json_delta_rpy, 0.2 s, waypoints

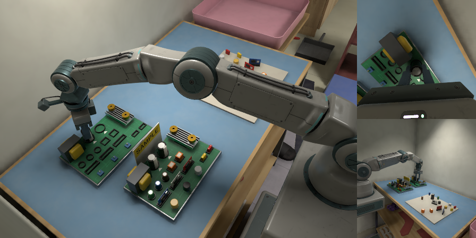R 764 198 57, 6 8 -100, 83 -55 0, 28. Base. Camera 164 503 774, 39 -52 -76, -84 -54 -6

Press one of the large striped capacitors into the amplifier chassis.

{"arm": {"position": {"x": 0.1, "y": 0.1, "z": -16.6}, "rotation": {"roll": -0.1, "pitch": 0.3, "yaw": 0.0}, "grip": 0.01}, "base": {"forward": 0.2, "left": 0.0, "turn_left": 0.0}}
